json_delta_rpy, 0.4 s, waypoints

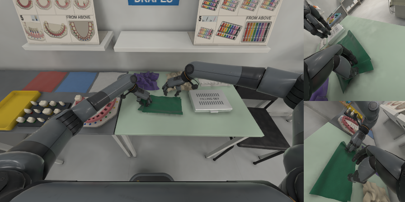R 590 -121 898, -1 0 -100, 24 97 0, 44, tips 16 17 123, 26 77 124, 6 77 125, -13 40 66. L 584 53 795, -1 -1 -100, 10 100 -1, 11, tips 18 -36 120, 25 -64 123, 6 -64 122, -13 -40 62. Base. Head 0 52. Camera 125 0 1421, 61 0 -79, 0 -100 0

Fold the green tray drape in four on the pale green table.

{"right": {"position": {"x": 0.4, "y": 0.2, "z": -0.2}, "thumb": {"thumb_x": 0.1, "thumb_y": -0.3, "thumb_z": 0.0}, "index": {"index_x": -0.1, "index_y": 0.2, "index_z": 0.0}, "middle": {"middle_x": 0.0, "middle_y": 0.1, "middle_z": 0.0}, "ring": {"ring_x": -0.2, "ring_y": -0.1, "ring_z": 0.1}}, "left": {"position": {"x": -0.5, "y": -3.5, "z": -4.0}, "rotation": {"roll": 0.2, "pitch": 0.0, "yaw": 0.0}, "grip": 0.00, "thumb": {"thumb_x": 0.2, "thumb_y": -6.4, "thumb_z": -0.8}, "index": {"index_x": -0.1, "index_y": 5.1, "index_z": -0.8}, "middle": {"middle_x": 0.0, "middle_y": 5.6, "middle_z": -0.8}, "ring": {"ring_x": 0.0, "ring_y": -0.5, "ring_z": -4.4}}}
